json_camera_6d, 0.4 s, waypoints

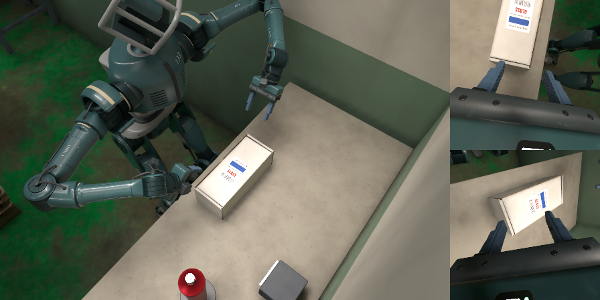R -107 98 1175, 42 -1 91, 48 -85 -23, 70. L 119 -140 1321, -30 84 46, -77 -49 40, 70. Base. Camera 2077, -2 -54 -84
{"right": {"position": [-0.107, 0.098, 1.175], "rotation": [-0.772, -0.528, 0.354, 0.476, -0.849, -0.228], "gripper": 0.070}, "left": {"position": [0.119, -0.140, 1.321], "rotation": [-0.562, 0.232, -0.794, -0.771, -0.495, 0.401], "gripper": 0.070}, "base": [0.000, 0.000, 0.000]}

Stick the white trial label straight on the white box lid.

{"done": true}
